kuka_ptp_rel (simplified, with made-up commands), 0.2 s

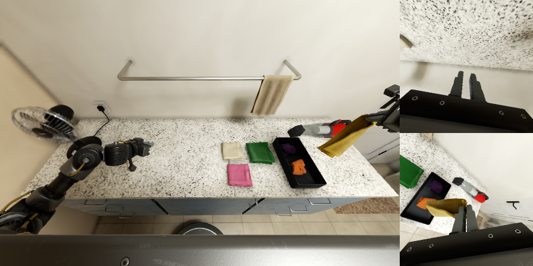R joints 123 89 -105 106 -74 -20 -127, 493 -648 694, 61 -26 -75, 53 -57 63, 5. L joints 17 45 -26 120 -48 -49 79, 534 265 462, 70 -24 -68, 33 95 0, 16. Torso joints 935. Base. Head 0 50. Camera 127 0 1039, 64 0 -77, 0 -100 0

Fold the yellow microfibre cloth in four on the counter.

R: PTP_REL {A1 -0.76, A2 -0.08, A3 1.18, A4 4.87, A5 0.56, A6 1.26, A7 7.51}
R: GRIP(3.2)
